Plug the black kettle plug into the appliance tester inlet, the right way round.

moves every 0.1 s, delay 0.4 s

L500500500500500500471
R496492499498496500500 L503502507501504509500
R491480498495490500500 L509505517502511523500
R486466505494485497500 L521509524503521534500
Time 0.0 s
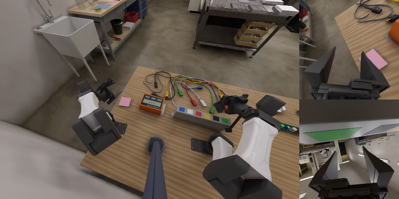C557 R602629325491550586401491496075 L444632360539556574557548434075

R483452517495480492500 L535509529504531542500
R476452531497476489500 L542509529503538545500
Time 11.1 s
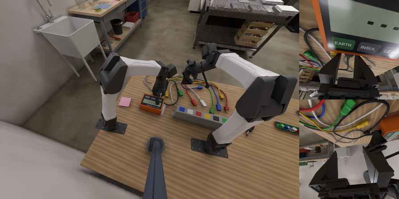C557 R554624369438572531454499411075 L515649353509597524405501532038

L519485506491505466500
L520484507491506463500
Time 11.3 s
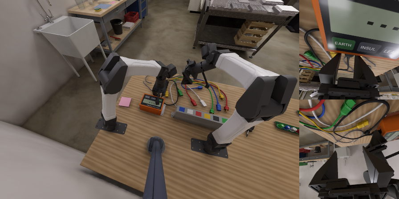C557 R554624369438572531454499411075 L515649353510597523406502533038

L520483508491506461500
L520483508491507460500
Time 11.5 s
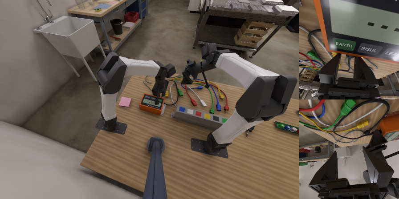C557 R554624369438572531454499411075 L516650353516597520406509533038

L519487508490507460500
L518490507489507460500
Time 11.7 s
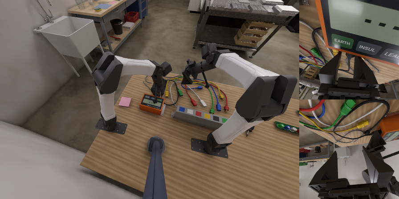C557 R554624369438572531454499411075 L516649354529595514408524532038

L517490507489506460500
L516488507488505461500
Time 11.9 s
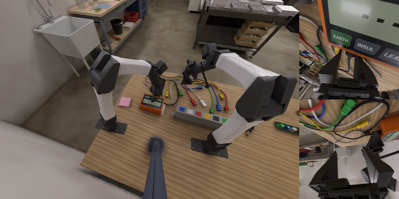C557 R554624369438572531454499411075 L516649354541591509412537531038

L513488507488505462500
L511490507488504463500
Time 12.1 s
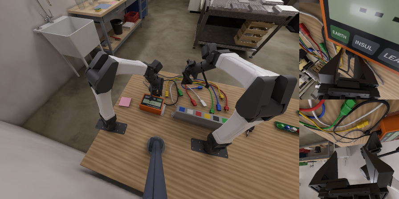C557 R554624369438572531454499411075 L517649355550586505417547529038

L508493506488504466500
L502498502487503472500
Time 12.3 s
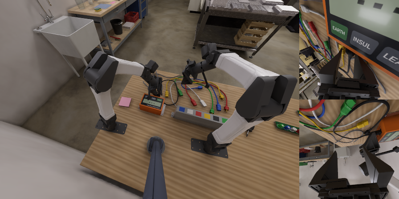C557 R554624369438572531454499411075 L518649356562578500424560526038

L499503499488502479500
L498504497489502484500
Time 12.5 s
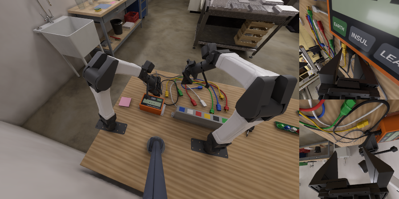C557 R554624369438572531454499411075 L519648358575566495437574523038

L499503497
L500502497494501492500
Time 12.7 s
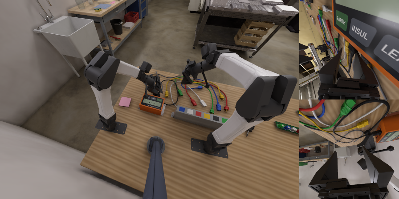C557 R554624369438572531454499411075 L519648359581558492444580521038

hold
hold
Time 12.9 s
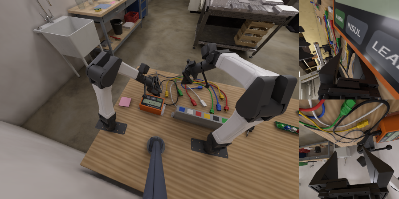C557 R554624369438572531454499411075 L518649359586549489452587516038

L499503499497500498462
L498504499
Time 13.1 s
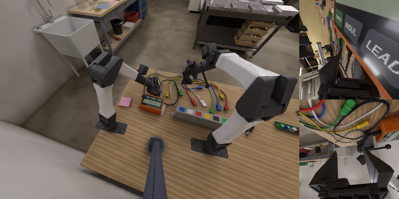C557 R554624369438572531454499411075 L518649358588547487455588515038

hold
L498503497
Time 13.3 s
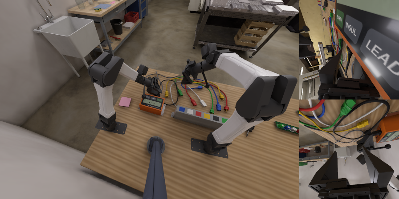C557 R554624369438572531454499411075 L519649358589544487457589514038

L499502496
L502500492496504500500
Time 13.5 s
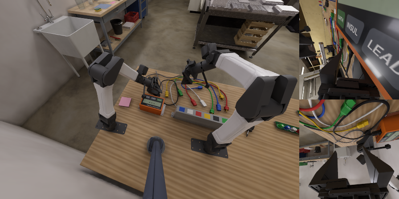C557 R554624369438572531454499411075 L519648358589544487458590514025

L505498488494507500500
L505498484492508501500
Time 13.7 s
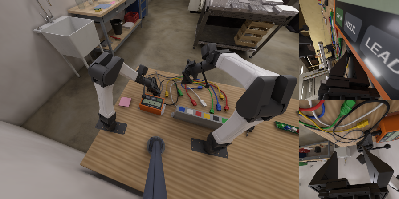C557 R554624369438572531454499411075 L519649359589544487457589514010

L503497481490508501500
L503497481491508500500
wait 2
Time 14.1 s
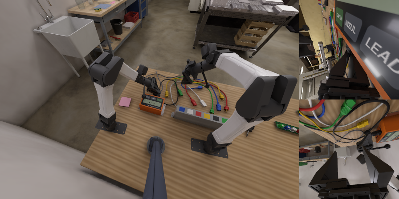C557 R554624369438572531454499411075 L519649358588545486457589513010

L504497486493508499500
L506497488495509498500
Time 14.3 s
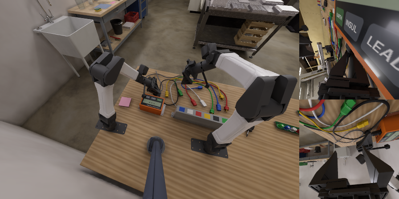C557 R554624369438572531454499411075 L519649358588546484456589513010

L506497485493510498500
L505497479491509499500
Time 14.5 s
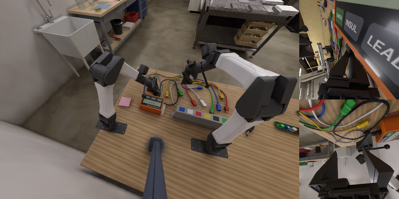C557 R554624369438572531454499411075 L519649358588546484456589514010

L499496466484509500500
L493496452476510502500
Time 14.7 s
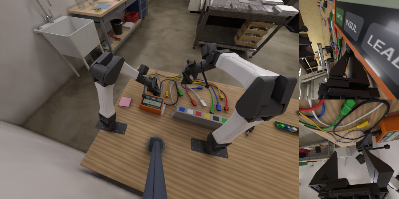C557 R554624369438572531454499411075 L520649358587546483456589514010

L489494439468511504500
L485491426460513505500
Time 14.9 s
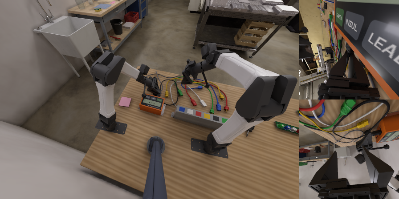C557 R554624369438572531454499411075 L520649358587546481456589514010

L482488414453514506500
L478484402445516507500
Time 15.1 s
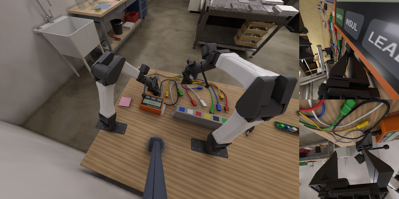C557 R554624369438572531454499411075 L520649358587546480456589514010

L474480392439517508500
L471475384434518509500
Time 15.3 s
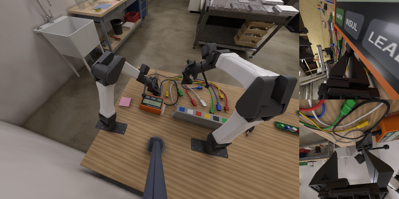C557 R554624369438572531454499411075 L520649357587546480456589513010

L470473380431519508500
L470470378430519507500
L470468377429520506500
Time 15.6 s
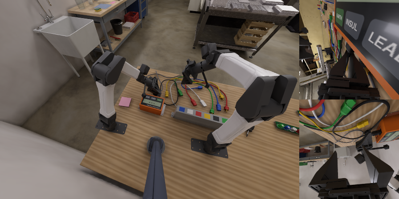C557 R554624369438572531454499411075 L520649357586546479456589513010

L469468375429520506500
hold
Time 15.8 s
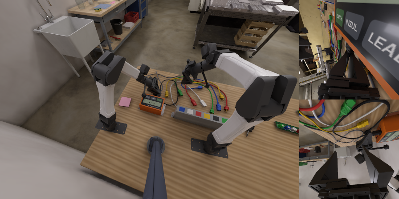C557 R554624369438572531454499411075 L519650356586546478455589512010

L469467376429520506500
hold
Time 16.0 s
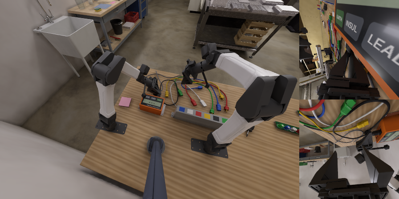C557 R554624369438572531454499411075 L519650355586546477455589511010

hold
L473473393438517506500
